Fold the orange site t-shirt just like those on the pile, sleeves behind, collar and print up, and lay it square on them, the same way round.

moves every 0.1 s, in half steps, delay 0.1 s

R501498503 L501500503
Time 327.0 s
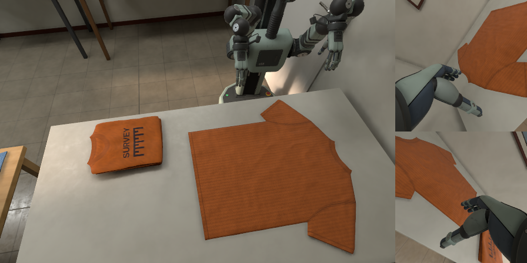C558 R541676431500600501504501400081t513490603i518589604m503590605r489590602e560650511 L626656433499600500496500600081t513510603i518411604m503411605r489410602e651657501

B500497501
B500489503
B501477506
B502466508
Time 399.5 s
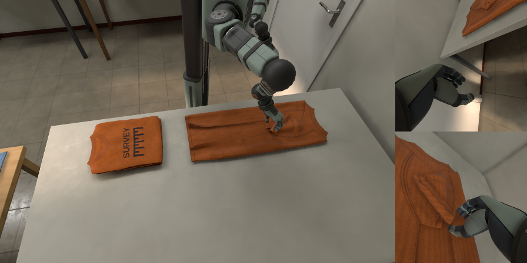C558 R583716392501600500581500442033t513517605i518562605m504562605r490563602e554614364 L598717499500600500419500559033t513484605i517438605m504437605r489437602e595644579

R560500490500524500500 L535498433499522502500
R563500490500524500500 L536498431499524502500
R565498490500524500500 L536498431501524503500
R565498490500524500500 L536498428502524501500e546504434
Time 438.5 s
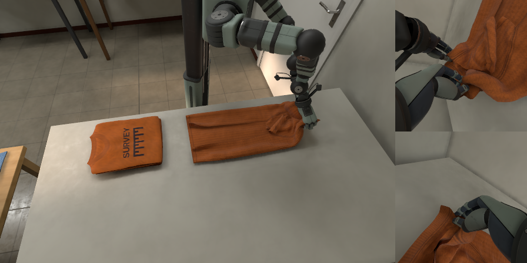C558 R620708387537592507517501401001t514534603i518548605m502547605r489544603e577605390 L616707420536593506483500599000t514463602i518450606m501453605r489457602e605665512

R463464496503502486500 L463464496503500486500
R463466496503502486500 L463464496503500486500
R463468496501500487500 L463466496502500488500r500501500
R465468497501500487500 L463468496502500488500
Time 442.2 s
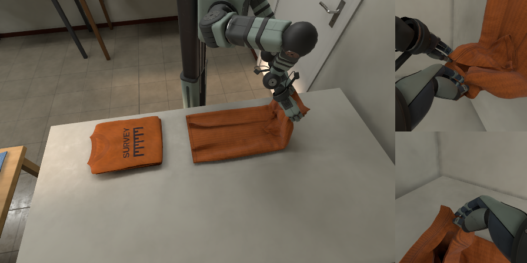C558 R600688384562578511517500401001t513534603i517548605m502547605r489544603e562594379 L596685417560579510484500599000t515463602i518450606m501453604r489458602e589669498

R516498504 L514498503 B491496501
R516498504 L516498504 B491495501
R518498505 L519498504 B491495501
R520498505 L521498503 B490495501
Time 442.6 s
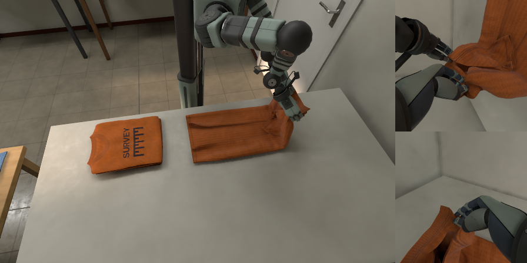C558 R600687384562578511517501401001t513534603i517548605m502547605r489544603e558593379 L596686417560580511483499599000t515463602i518450606m501453604r489458602e587668499

R520498505 L523498504 B490495501
R520496505500502500500 L523498504e517492514 B490495501
R522496506 L523498504500502500500e518492512 B489494501
R525498505 L525498505e518488508 B488494501
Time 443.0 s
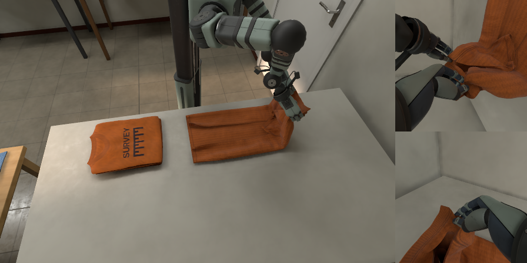C558 R601687384562578511517501401001t513534603i517548605m502547605r489544603e554593380 L596686417559580511483499599000t515463602i518450606m501453604r489458602e585666501

R523498504 L523498504e521488507 B487494501
R523498504 L524498502e520486509 B487494501
R525498505 L528498504e520484509 B487493501
R526498503 L528498504e523484508 B487493501
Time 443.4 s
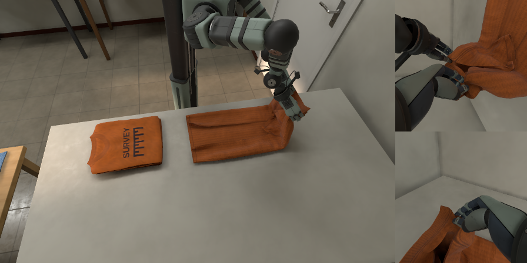C558 R600687384562578511517501401001t513534603i517548605m502547605r489544603e549593381 L596685417560580511483499599000t515463602i518450606m501453604r489458602e582663502

R528498504 L528498504e523484508 B487493501
R528498504 L528498504e522484510 B486493501
R528498504500502500500 L530498503498502499500e520482513 B486493501
R528498504 L530498503e520480513 B485493502
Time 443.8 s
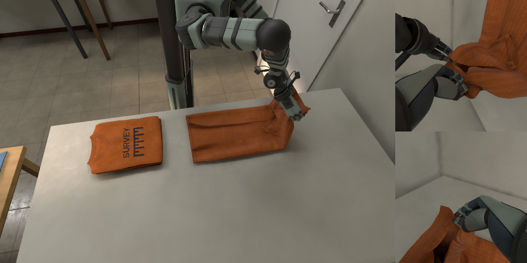C558 R601688384562578511517501401001t513534603i517548605m502547605r489544603e544594382 L596686416560580511483499599000t515463602i518450606m501453604r489458602e579660504

R528498504 L529496505e517480510 B485493502
R530496503 L531498506 B485492501
R530496503 L532498504 B485492501
R530498503 L531498501 B485492502
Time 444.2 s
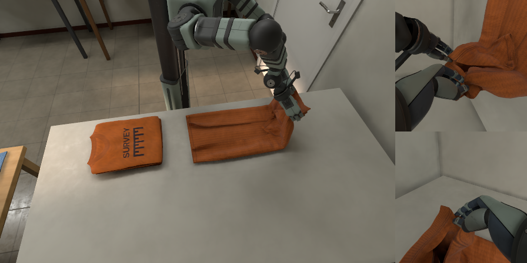C558 R601687384562578511517501401001t513534603i517548605m502547605r489544603e539595384 L596686417560579510484500599000t515463602i518450606m501453604r489458602e575656506

R530498503 L531498501 B485492502
R530498503 L532498504 B485492501
R530498503498502499500 L532498504 B485493501
R530498503 L532498504500502500500 B485493501
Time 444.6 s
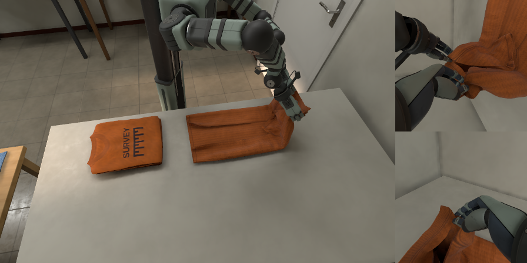C558 R601687384562578511517501401001t513534603i517548605m502547605r489544603e534597386 L597686416560580511483499599000t515463602i518450606m501453604r489458602e570652507

R530498503 L529496505 B485492501
R530496503 L530498503e505492503 B485492502
R529498502 L530498500e503494502 B485492502
R529498502 L530498503 B485493501
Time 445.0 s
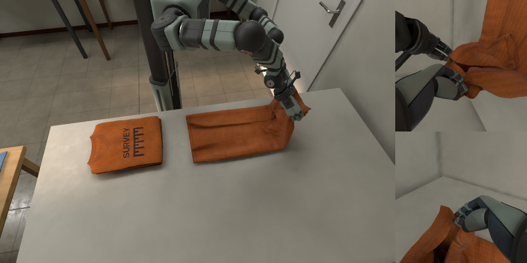C558 R601687384562578511517500401001t513534603i517548605m502547605r489544603e529599388 L597686417560580511483499599000t515463602i518450606m501453604r489458602e563650507

R529498502 L532498504 B485493501
R529498505 L529498505 B485493502
R529498505500502500500 L529498505 B486492502
R527496501 L530498503498502499500 B486492501
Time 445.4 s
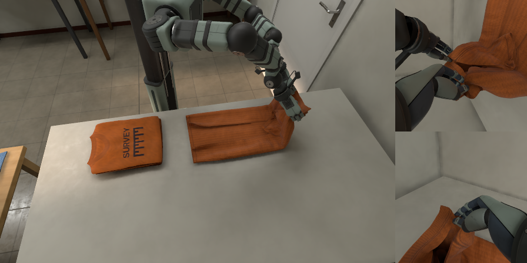C558 R601688384562578511517500401001t513534603i517548605m502547605r489544603e524601391 L597686417559580511483499599000t515463602i518450606m501453604r489458602e558647507

R527498501 L529498502 B486493501
R526498503 L527498501 B486493501
R526496503 L526498503e500496491 B487493501
R526496503 L524498502e499498493 B487494501
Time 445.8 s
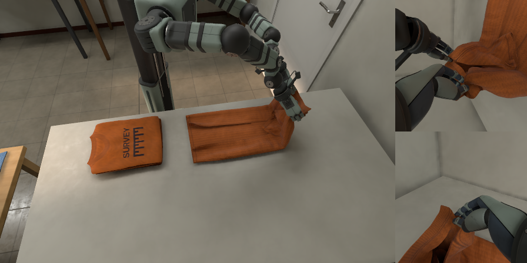C558 R601687384562578511517500401001t513534603i517548605m502547605r489544603e519604393 L597686416560580510484500599000t515463602i518450606m501453604r489458602e551645506

R524498502 L524498502e500494491 B487494501
R524498502 L526498503 B488494501
R522498501 L524498502 B488494502
R521498500 L522498501 B488494502
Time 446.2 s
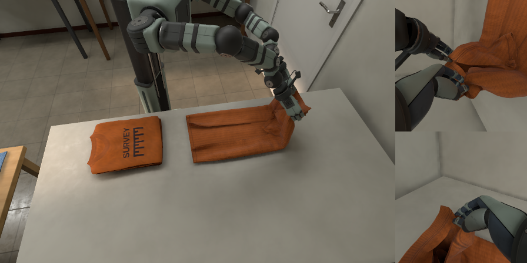C558 R601687384562578511517500401001t513534603i517548605m502547605r489544603e515608396 L597686417559580510483500599000t515463602i518450606m501453604r489458602e546644504

R521496503501502498500 L521498503 B489494501
R519498504 L519498504 B490494501
R517498503500500500500 L520498502 B490495501
R518498501 L520498502500502500500 B490495501
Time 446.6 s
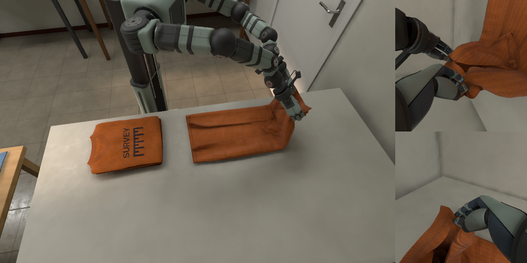C558 R601687384562578511517501401001t513534603i517548605m502547605r489544603e511612399 L597686417559580511483499599000t515463602i518450606m501453604r489458602e541642502

R515498502 L517496503 B491496500
R512496502 L514498503 B492496501
R513498501 L514498503 B492496501
R513498501 L514498503 B492496501
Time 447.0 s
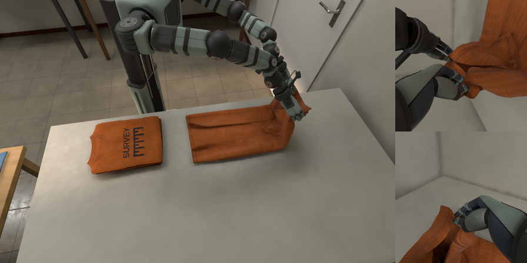C558 R602687384562578511517501401001t513534603i517548605m502547605r489544603e508616403 L597686417559580510484499599000t515463602i518450606m501453604r489458602e537640501

R509498500 L511496501 B493497500
R508496502 L511498501 B494497500
R506498501 L509498500 B495497501
R504498500500502500500 L508498502 B495497501
